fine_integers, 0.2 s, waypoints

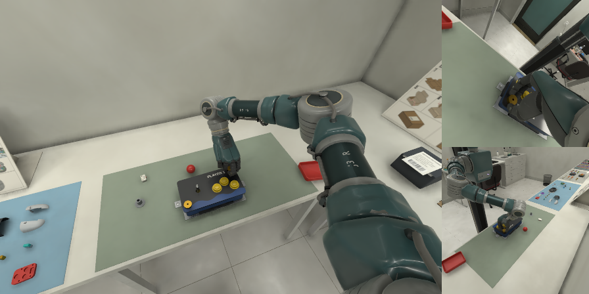R 512 -206 64, 0 0 -100, -100 -4 0, 17, tips 15 30 124, 24 62 125, 6 61 125, -10 40 57, -21 41 52. Base. Head -20 46. Camera 130 -31 605, 65 -24 -72, -34 -94 0
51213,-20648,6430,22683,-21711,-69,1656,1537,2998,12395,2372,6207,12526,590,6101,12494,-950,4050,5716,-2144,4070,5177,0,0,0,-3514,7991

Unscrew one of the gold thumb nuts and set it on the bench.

51291,-20707,6445,30214,-8502,-29,156,1576,4665,11908,2199,5313,12250,628,5466,12207,-1017,4306,5570,-2102,4058,5222,-1,-16,4,-3589,7971
